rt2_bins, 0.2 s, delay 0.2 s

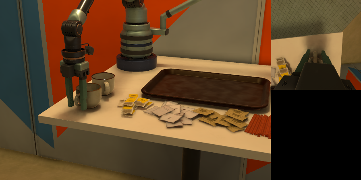R 536 4 28, 0 0 -100, -20 -98 0, 40. Camera 1436 535 453, -88 -33 -35, -35 94 -1

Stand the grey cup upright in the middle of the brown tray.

0 128 128 128 128 128 128 255
